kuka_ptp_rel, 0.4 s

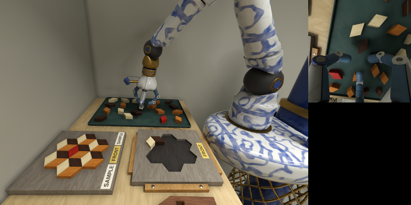R joints -12 26 -34 116 24 35 63, 481 -126 58, 13 -5 -99, -17 -98 3, 43, tips 0 -30 133, 25 15 133, -26 15 133. Torso joints 511. Base. Camera 462 467 338, -5 -91 -41, -100 3 5

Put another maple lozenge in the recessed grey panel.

PTP_REL {A1 15.90, A2 7.01, A3 5.25, A4 -10.96, A5 2.95, A6 -0.70, A7 -17.74}
